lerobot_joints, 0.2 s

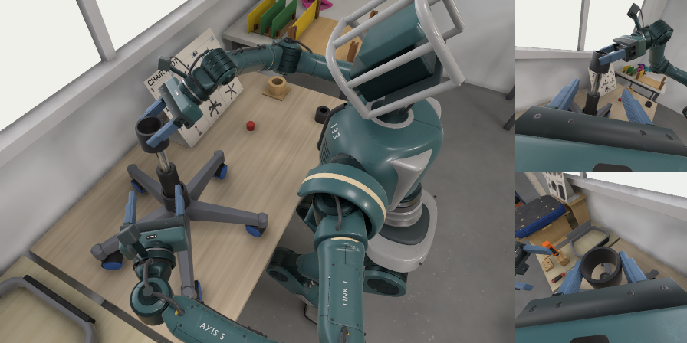R joints 97 -10 -67 75 61 -61 -148, 486 265 445, 49 71 -50, 83 -56 1, 63. L joints 74 113 -72 111 4 53 -88, 381 384 419, 62 -79 -3, -79 -62 0, 78. Torso joints 229. Base. Camera 38 607 955, 28 -54 -79, -89 -46 0
{"right_j1.pos": 97.5, "right_j2.pos": -10.2, "right_j3.pos": -66.6, "right_j4.pos": 74.6, "right_j5.pos": 60.9, "right_j6.pos": -61.4, "right_j7.pos": -148.0, "right_grip.pos": 57, "left_j1.pos": 74.2, "left_j2.pos": 112.8, "left_j3.pos": -72.1, "left_j4.pos": 110.7, "left_j5.pos": 4.0, "left_j6.pos": 53.1, "left_j7.pos": -87.7, "left_grip.pos": 71, "t1.pos": 229.2, "forward.pos": 0.0, "left.pos": 0.0, "turn_left.pos": 0.0}

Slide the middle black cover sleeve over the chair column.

{"right_j1.pos": 94.2, "right_j2.pos": -8.8, "right_j3.pos": -68.9, "right_j4.pos": 78.3, "right_j5.pos": 57.9, "right_j6.pos": -60.0, "right_j7.pos": -145.3, "right_grip.pos": 48, "left_j1.pos": 74.2, "left_j2.pos": 112.8, "left_j3.pos": -72.0, "left_j4.pos": 110.7, "left_j5.pos": 4.0, "left_j6.pos": 53.1, "left_j7.pos": -87.7, "left_grip.pos": 71, "t1.pos": 229.2, "forward.pos": 0.0, "left.pos": 0.0, "turn_left.pos": 0.0}
